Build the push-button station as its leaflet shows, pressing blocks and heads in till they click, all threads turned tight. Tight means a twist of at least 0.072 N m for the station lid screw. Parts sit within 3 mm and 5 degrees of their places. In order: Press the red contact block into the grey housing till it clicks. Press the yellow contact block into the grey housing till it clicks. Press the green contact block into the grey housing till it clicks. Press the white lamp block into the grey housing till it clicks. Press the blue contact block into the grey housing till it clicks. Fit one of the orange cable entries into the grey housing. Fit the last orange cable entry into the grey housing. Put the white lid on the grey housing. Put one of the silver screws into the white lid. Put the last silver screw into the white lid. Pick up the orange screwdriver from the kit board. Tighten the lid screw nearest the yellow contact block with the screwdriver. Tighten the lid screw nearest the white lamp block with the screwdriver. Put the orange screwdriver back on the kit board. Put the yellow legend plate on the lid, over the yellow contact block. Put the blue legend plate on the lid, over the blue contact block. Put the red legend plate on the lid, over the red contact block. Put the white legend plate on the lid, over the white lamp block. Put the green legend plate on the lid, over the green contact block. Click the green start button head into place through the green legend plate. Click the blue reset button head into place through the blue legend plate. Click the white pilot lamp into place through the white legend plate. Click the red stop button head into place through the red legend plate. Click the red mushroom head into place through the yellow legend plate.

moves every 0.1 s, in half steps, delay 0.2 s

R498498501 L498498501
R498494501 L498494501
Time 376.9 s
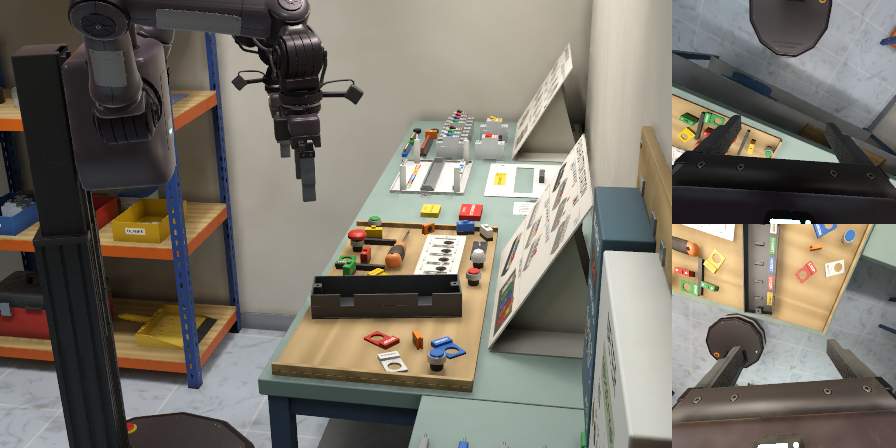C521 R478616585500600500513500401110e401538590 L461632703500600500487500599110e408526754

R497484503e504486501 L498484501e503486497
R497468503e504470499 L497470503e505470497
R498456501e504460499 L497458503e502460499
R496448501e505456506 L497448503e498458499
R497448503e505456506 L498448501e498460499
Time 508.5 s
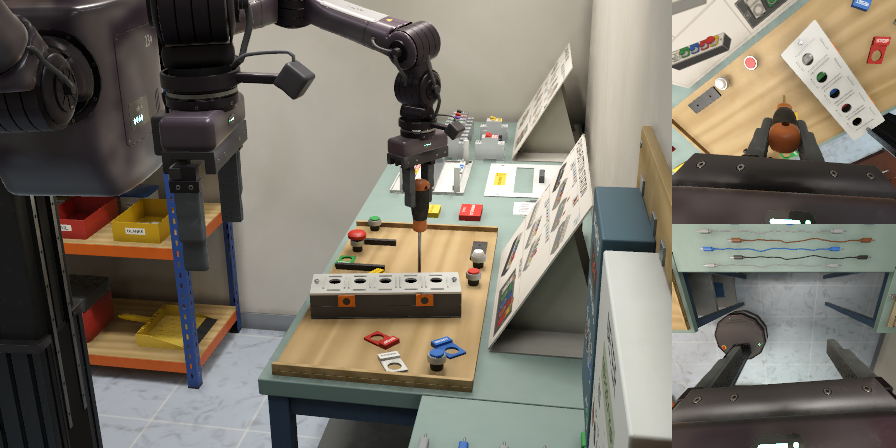C521 R463579435500600500485500401110e391500459 L527637624500600500421500439031e470546667

L466478488500452500500e493480504
L453476482500436500500e487480511
L441472475500420500500e484480512
L429468471500408500500e485478508
L424472468500400500500e483486514
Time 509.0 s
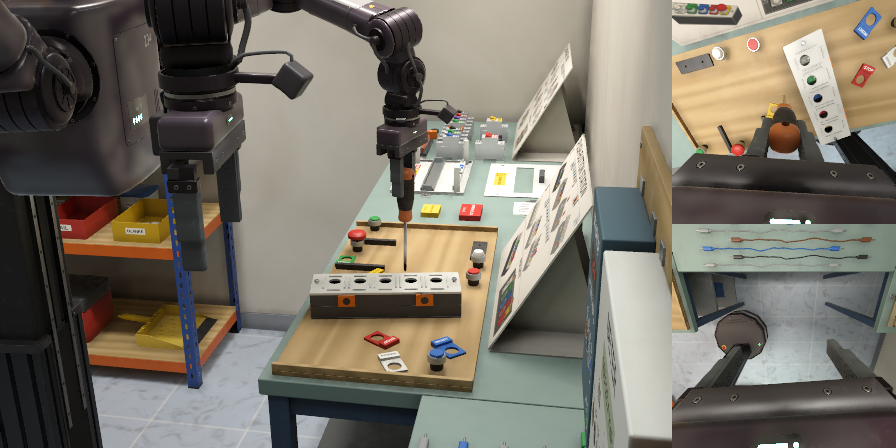C521 R463579435500600500485500401110e391500459 L515629619500600500469500405031e467539670

L422478467500396500500e488498511
L422484467499394502500e493506510
L424488468499394502500e496502505
L426492468500398500500e497478495
L432492470500404500500e496464493
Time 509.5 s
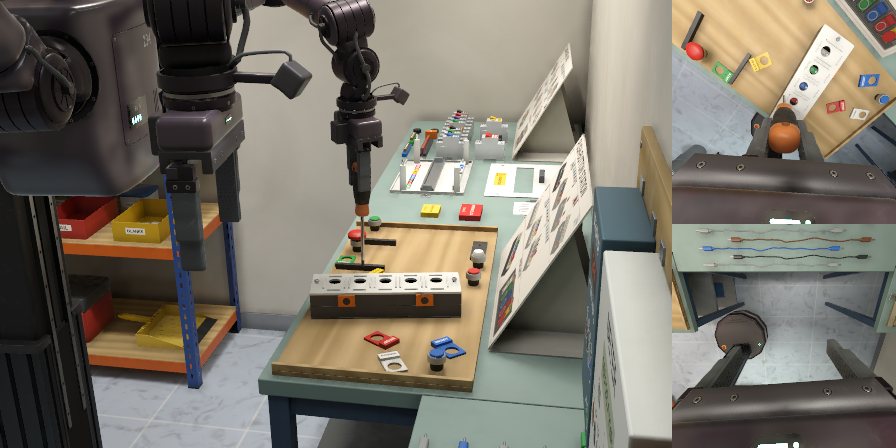C521 R463579435500600500485500401110e391500459 L496625610500600500554500416031e463538673

L438490476499418502500e498476491
L449492481499432502500e501480490
L465496486500450500500e503482490
L476500491500464500500e504490493
L485506496500478500500
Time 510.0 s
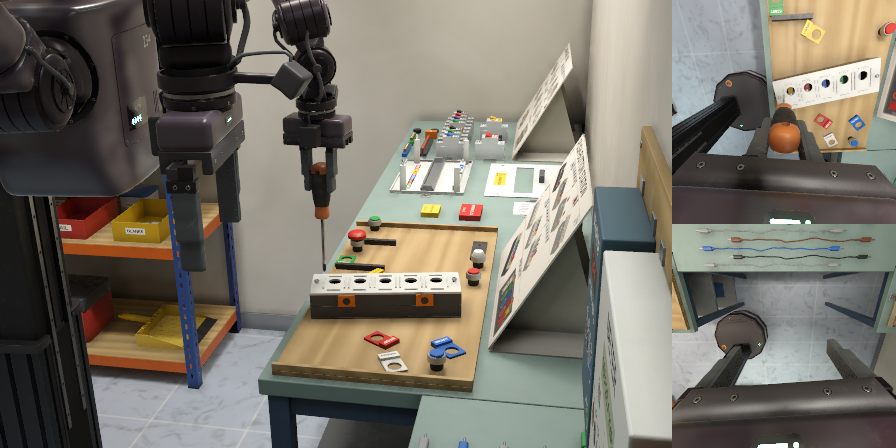C521 R463579435500600500485500401110e391500459 L481623604500600500596500471031e462531671

L492510500502490501500
L496508501
L498502501
hold
hold
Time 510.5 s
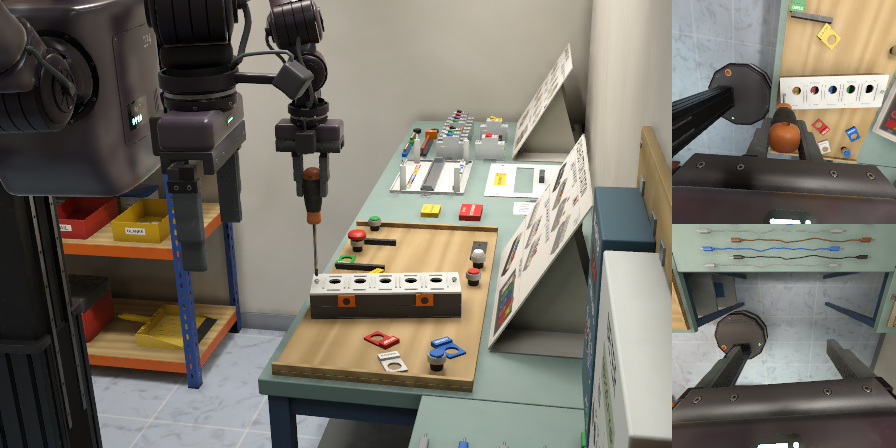C521 R463579435500600500485500401110e391500459 L479625603499600501598501482031e464531670

hold
hold
L497498503501500498500
hold
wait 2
L498502501
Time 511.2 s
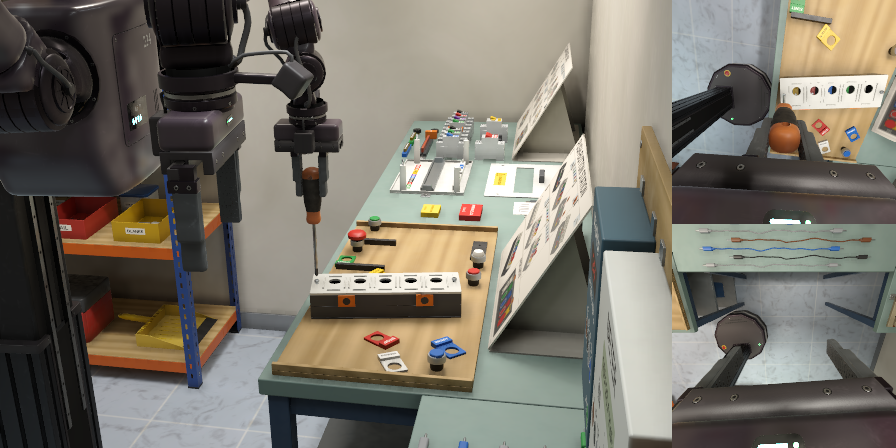C521 R463579435500600500485500401110e391500459 L479625603500600501598500482031e463531670

L498504501500498500500
L498504501
L498504501
L498506501
L498506501
L498506501
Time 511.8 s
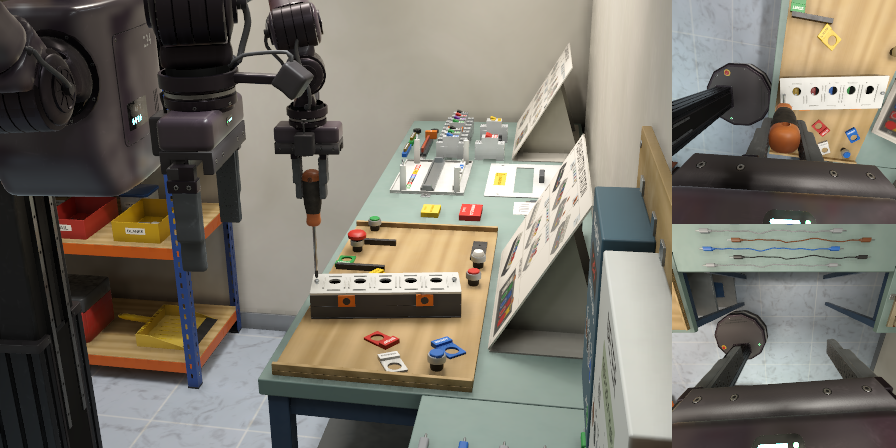C521 R463579435500600500485500401110e391500459 L479626603500600502598500483031e464532670

L497506503
L499506504
hold
hold
hold
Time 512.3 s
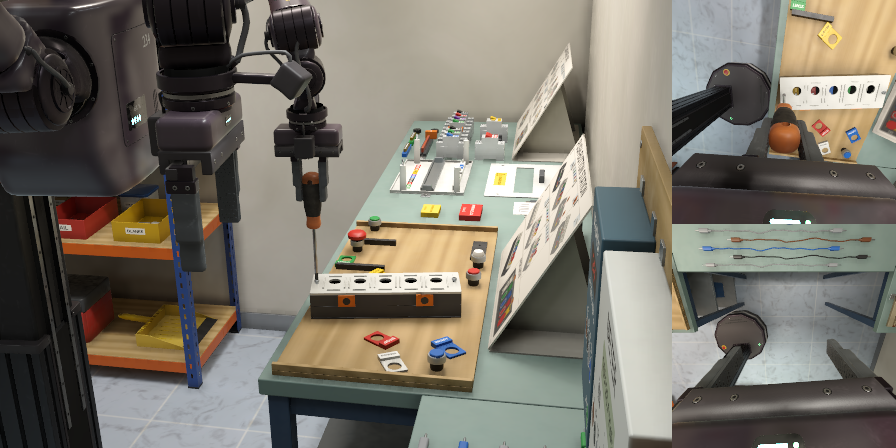C521 R463579434500600500485500401110e391500459 L479627603500600501598500483031e464532669

L494504505500546500500
L493504504500594500500e501496498
L492504506500610500500
L494504507500612500500e496492499
L494504507500612500500e496490499
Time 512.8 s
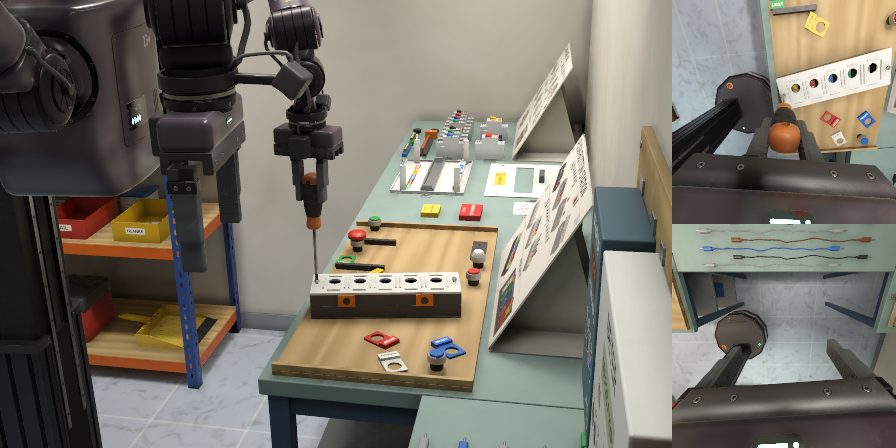C521 R463579434500600500485500401110e391500459 L479627603501600501581500442031e464532670

L496504507502612501500e499492498
L496504507502614501500e498494499
L498504508502612501500e498494499
L498506508502612501500e500494500
L500508508502612501500e501494498
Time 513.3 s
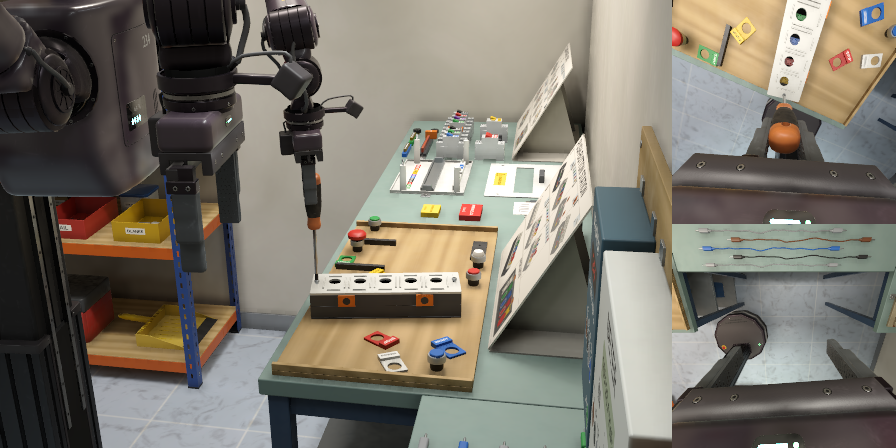C521 R463579434500600500485500401110e391500459 L478627604502600500489500401031e462529671

L500508508502612501500e502504501
L500508508502612501500e503514505
L502508509502612501500e504508501
L502508507502612501500e506498495
L500508506502612501500e507492491
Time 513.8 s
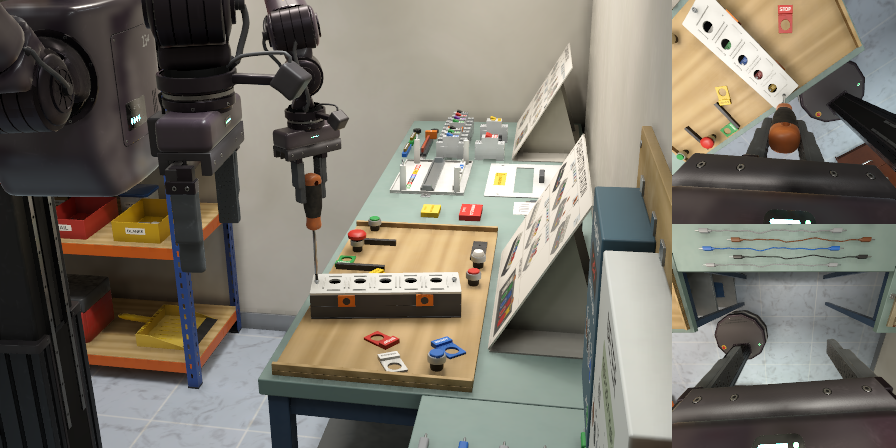C521 R463579434500600500485500401110e391500459 L479627604501600499408500460031e461530672

L501508504502612499500e507494491
L501508504502612499500e510510495
L501508502502612501500
L501508502502614501500
L501508502501606498500
